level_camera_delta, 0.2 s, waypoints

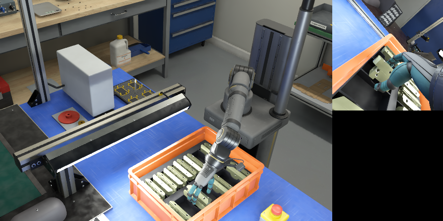R 147 965 829, -4 100 -5, -75 -6 -66, 63, tips 13 2 105, 17 77 106, 3 77 105. Base. Camera 1051, 2 59 80, 100 -3 0

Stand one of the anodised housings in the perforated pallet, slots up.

R497500498500500497499t500500500i500499500m500500500 B500500500
